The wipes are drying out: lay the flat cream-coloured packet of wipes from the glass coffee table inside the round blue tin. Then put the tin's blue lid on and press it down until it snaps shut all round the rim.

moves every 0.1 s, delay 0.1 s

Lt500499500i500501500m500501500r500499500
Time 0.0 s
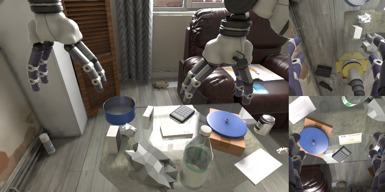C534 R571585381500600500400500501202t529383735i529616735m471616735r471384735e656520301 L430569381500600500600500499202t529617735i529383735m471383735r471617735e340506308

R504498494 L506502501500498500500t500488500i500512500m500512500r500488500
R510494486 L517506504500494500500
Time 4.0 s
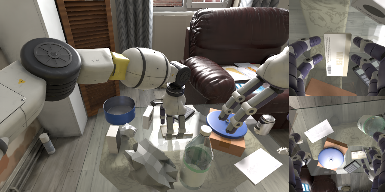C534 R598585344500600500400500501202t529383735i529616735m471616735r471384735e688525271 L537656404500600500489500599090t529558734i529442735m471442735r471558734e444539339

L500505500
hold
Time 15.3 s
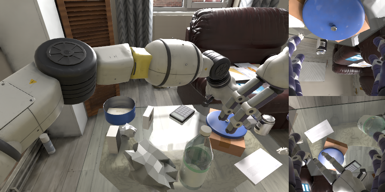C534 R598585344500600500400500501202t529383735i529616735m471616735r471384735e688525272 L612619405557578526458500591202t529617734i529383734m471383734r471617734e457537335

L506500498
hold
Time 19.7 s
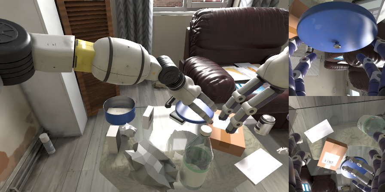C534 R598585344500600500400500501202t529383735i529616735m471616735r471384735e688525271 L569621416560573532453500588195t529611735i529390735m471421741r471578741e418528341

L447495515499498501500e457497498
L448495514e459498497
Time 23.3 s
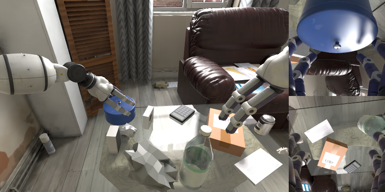C534 R598585344500600500400500501202t529383735i529616735m471616735r471384735e688525272 L465637445552575539440500580195t529611735i529390735m471421741r471578741e345544327

hold
L499505500
L500503500t501487504i500523505
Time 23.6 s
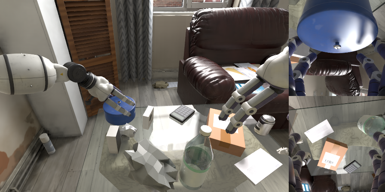C534 R598585344500600500400500501202t529383735i529616735m471616735r471384735e688525272 L465637445552576539440500580195t529611734i529391735m471421741r471578741e345544327

L500502500t500495502i500508502
Lt500501500i500499500m500499500r500501500
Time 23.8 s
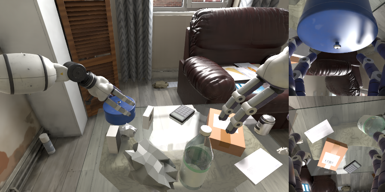C534 R598585344500600500400500501202t529383735i529616735m471616735r471384735e688525272 L465636445552576539440500580195t529611734i529391735m471421741r471578741e345544327

Lt500503499i500497500m500496500r500504500
Lt500505500i500495501m500494501r500506501
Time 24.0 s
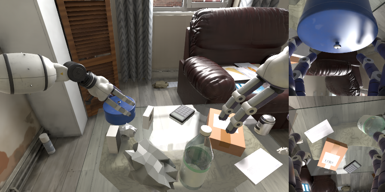C534 R598585344500600500400500501202t529383735i529616735m471616735r471384735e688525272 L465636445552576539440500580198t529612734i529389734m471421741r471578741e345544327

Lt500508500i500495501m500475499r500526499
Li500497500m500472496r500529496
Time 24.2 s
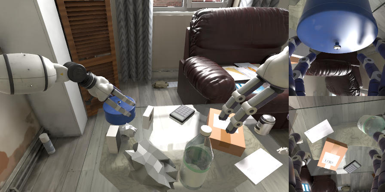C534 R598585344500600500400500501202t529383735i529616735m471616735r471384735e688525272 L465637445552576539440499580202t529615734i529386735m471418741r471582741e345544327

Lt501500500m500476495r500524495
Lt501497500m500487495r500513495
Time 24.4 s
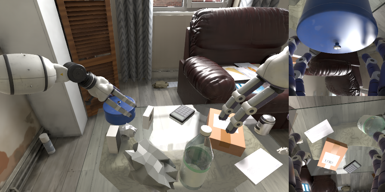C534 R598585344500600500400500501202t529383735i529616735m471616735r471384735e688525272 L465637445552576539440499580202t529621734i529383735m471398740r471602740e345544327

Lt501497500m500492497r500507497
L500499500r500504498
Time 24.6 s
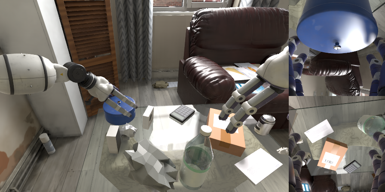C534 R598585344500600500400500501202t529383735i529616735m471616735r471384735e688525272 L465637445552576539440499580202t529618734i529383735m471387736r471613736e345544326

L500492500t500499500
L500482500
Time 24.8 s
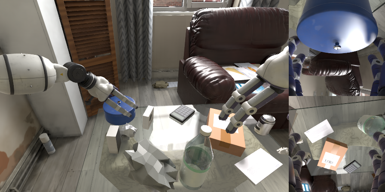C534 R598585344500600500400500501202t529383735i529616735m471616735r471384735e688525271 L465636445552576539440499580202t530618734i529383735m471384735r471615735e345543326

L500468498r500501500
L499459495
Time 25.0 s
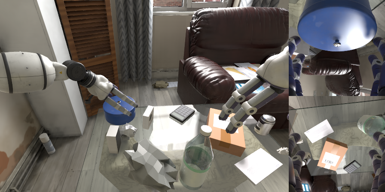C534 R598585344500600500400500501202t529383735i529616735m471616735r471384735e688525271 L465631445552575540440499580202t530617734i529383735m471384735r471616735e344541325

Re500500500 L497458486e490475488
L494463478500500500500
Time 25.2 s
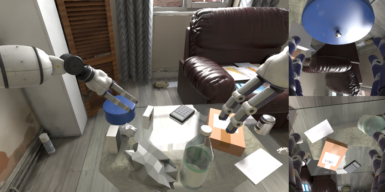C534 R598585344500600500400500501202t529383735i529616735m471616735r471384735e688525271 L465624444552575540440499580202t530617734i529383735m471384735r471617735e343539324

L494468475
L494472476
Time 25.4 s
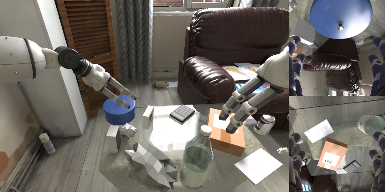C534 R598585344500600500400500501202t529383735i529616735m471616735r471384735e688525271 L464615439552575541440499580202t530617734i529383735m471384735r471617735e340533320

L497479482
L498486489
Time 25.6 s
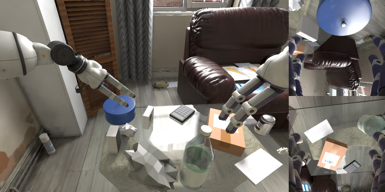C534 R598585344500600500400500501202t529383735i529616735m471616735r471384735e688525271 L462609433552575541439498580202t530617734i529383735m471384735r471617735e336529317

L499495495
hold
